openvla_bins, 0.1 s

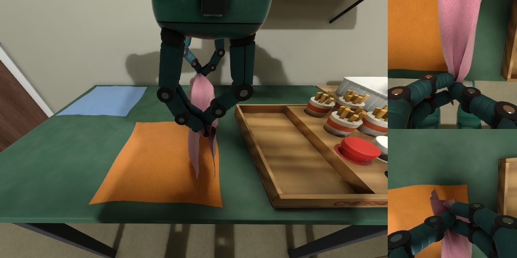R 20 -147 331, 1 77 64, 100 1 -4, 0, tips 0 -5 143, 12 7 145, -12 6 145. L 12 -16 177, -1 76 64, 100 3 -2, 0, tips 0 5 142, 12 -6 144, -12 -8 145. Base. Head 0 40. Camera 273, 0 -76 -64

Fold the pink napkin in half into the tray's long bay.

128 128 128 128 128 128 0 128 128 128 128 128 128 128 128 128 128 128 128 128 128 128 0 128 128 128 128 128 128 128 128 128 128 115 128 128 128
